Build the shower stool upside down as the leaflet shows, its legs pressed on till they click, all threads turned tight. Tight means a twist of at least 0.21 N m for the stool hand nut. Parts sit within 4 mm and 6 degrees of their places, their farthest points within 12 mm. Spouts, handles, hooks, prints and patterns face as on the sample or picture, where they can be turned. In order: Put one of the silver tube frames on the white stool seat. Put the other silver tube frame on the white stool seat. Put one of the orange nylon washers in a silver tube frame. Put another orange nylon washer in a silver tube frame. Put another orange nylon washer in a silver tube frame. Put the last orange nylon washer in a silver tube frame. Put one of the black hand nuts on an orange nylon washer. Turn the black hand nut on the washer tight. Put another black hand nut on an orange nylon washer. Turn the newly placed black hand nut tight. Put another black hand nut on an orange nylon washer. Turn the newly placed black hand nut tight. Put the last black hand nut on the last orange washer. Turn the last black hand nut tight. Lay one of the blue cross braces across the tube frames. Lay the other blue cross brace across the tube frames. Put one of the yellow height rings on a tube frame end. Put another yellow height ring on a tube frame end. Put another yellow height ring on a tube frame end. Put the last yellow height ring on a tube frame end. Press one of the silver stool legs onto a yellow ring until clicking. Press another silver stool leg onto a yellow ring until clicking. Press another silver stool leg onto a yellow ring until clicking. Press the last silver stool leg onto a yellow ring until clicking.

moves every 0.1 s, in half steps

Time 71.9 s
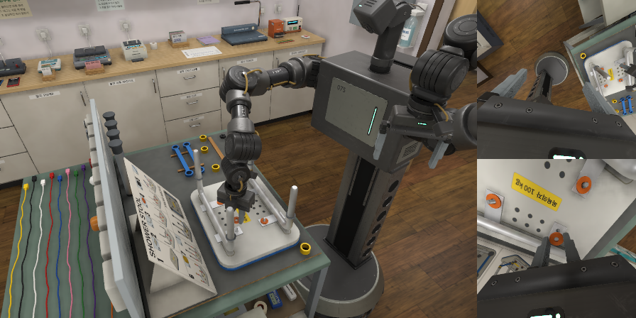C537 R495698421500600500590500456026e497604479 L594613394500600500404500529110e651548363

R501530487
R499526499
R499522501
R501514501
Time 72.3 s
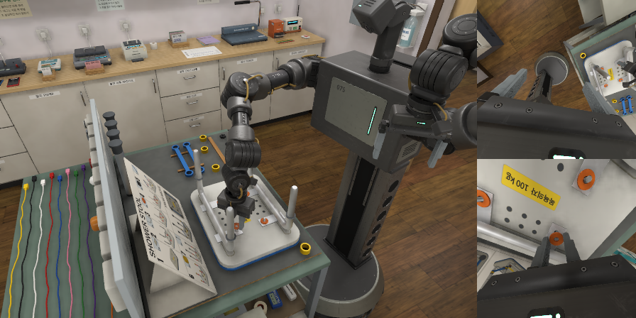C537 R495703420500600500590500456026e498608477 L594613394500600500404500529110e651548363

R500506500
hold
R499502501
hold
hold
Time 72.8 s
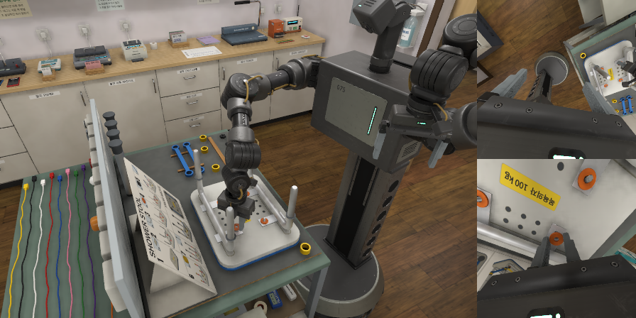C537 R495703420500600500590500456026e498609477 L594613394500600500404500529110e651548363

hold
R501502501
R501506501
R500510500
R500510500
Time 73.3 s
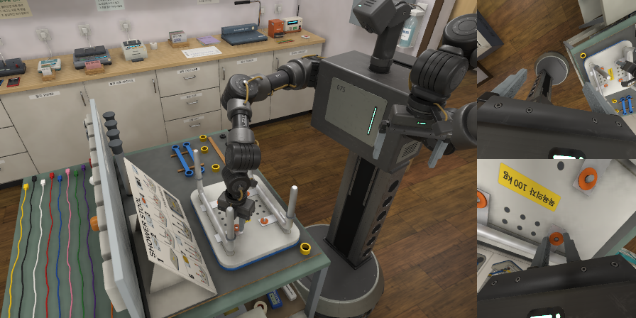C537 R495705420500600500590500456026e498610477 L594613394500600500404500529110e651548363

R500510500
R500510500
R499512501
R500510500
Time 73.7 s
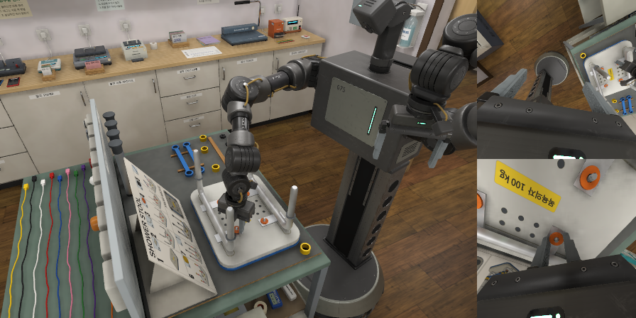C537 R495707420500600500590500456026e498611476 L594613394500600500404500529110e651548363

R500510500
R500510500
R500510500
hold
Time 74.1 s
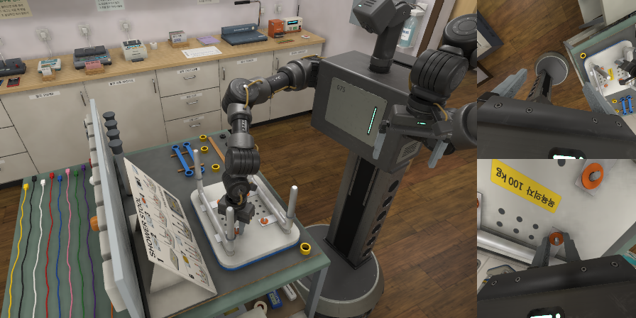C537 R495709420500600500590500456026e498613476 L594613394500600500404500529110e651548363

hold
R500500500500500500510
hold
hold
hold
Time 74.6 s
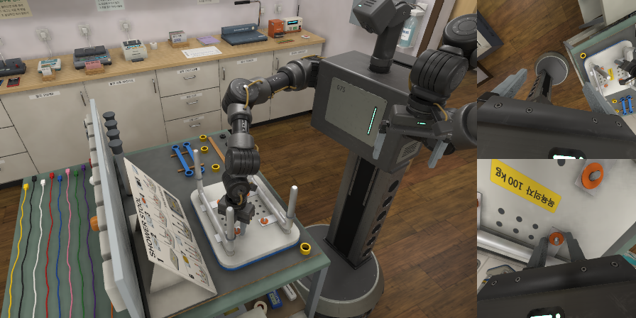C537 R495709420500600500590500456036e498613476 L594613394500600500404500529110e651548363

R501496501
R500472503
R499446507500498500500
R501446531500496500500
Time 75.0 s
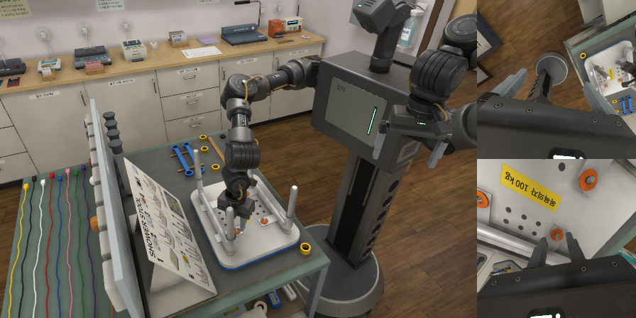C537 R495702421500600500590500457036e497610477 L594613394500600500404500529110e651548363

R504468561500494500500
R503500593500494500500
R502520609501492499500
R503524599501494499500
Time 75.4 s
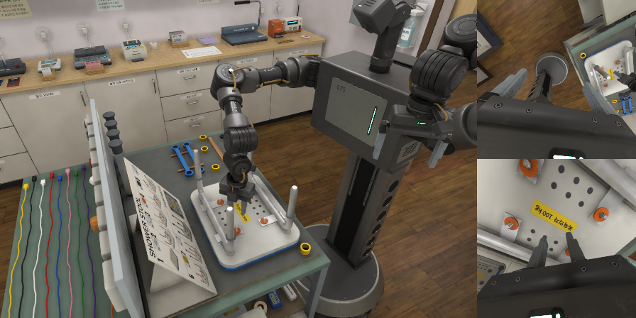C537 R496702439500600500592500461036e488607491 L594613394500600500404500529110e651549363

R503514576501494499500e468498561
R504504542
hold
hold
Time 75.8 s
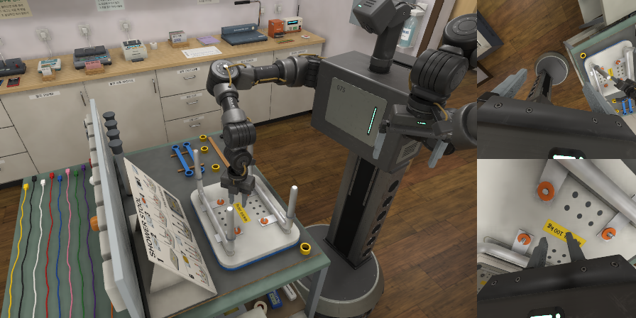C537 R496703447500600500593500463036e483606499 L594613394500600500404500529110e651549363

hold
hold
R499496501 L500496500
R500486500e499486501 L501486501e503484500
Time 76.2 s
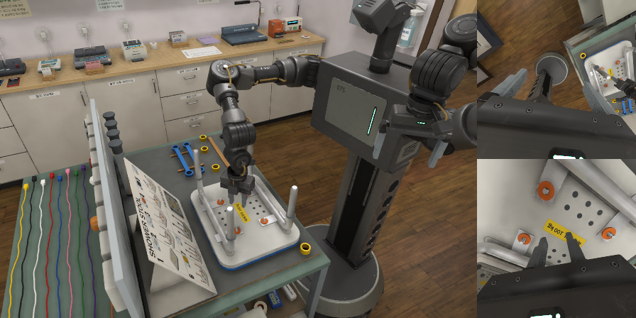C537 R496703447500600500593500463036e484606499 L594613394500600500404500529110e651549364

R500470500e500470500 L500472500e503468500
R500456500e500456500 L500456500e501454501
R501446501e500448503 L501446501e502452504
R500444500e500448503 L501444501e502452504
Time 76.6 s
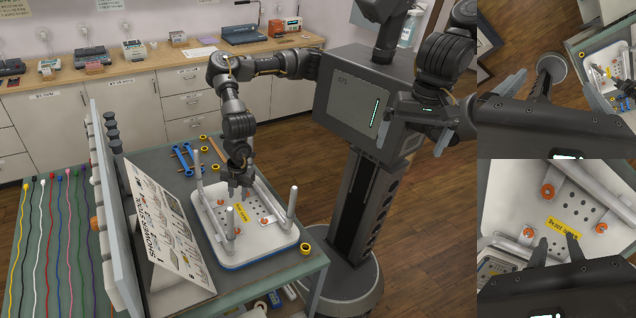C537 R496694447500600500593500463036e484599499 L594604394500600500404500529110e651541364

R500450500e499452501 L500450500e501454501
R500456500e500456500 L500456500e500456500
R500458500e500458500 L500458500e500456500
R500458500e500458500 L500458500e499458499
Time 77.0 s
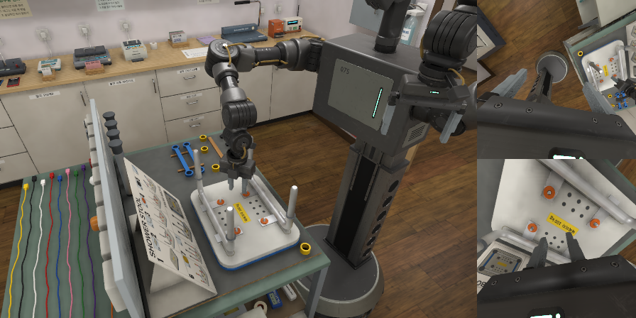C537 R496685447500600500593500463036e484590500 L594595394500600500404500529110e651532364

R500456500e500456500 L500456500e499456499
R500454500e500454500 L500454500e500456500
R500456500e500456500 L500456500e500456500
R500462500e500460500 L500460500e500458497
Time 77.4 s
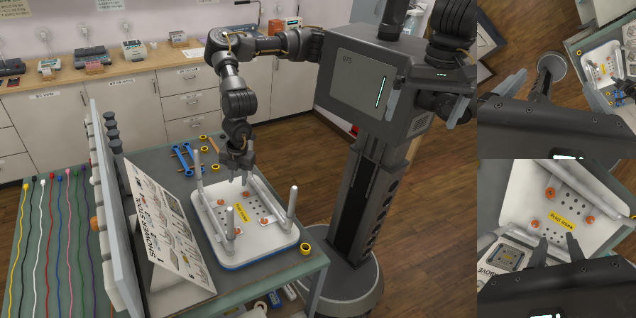C537 R496676447500600500593500463036e484581500 L594586394500600500404500529110e651523364

R500470500e499464499 L500470500e498462493
R500484500 L500484500e500476494
hold
hold
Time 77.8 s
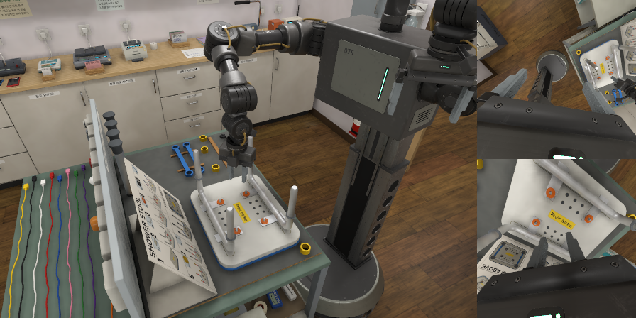C537 R496673446500600500593500463036e484576499 L594583394500600500404500529110e651518363

hold
hold
R495504528500490500508
R487510558500480500500
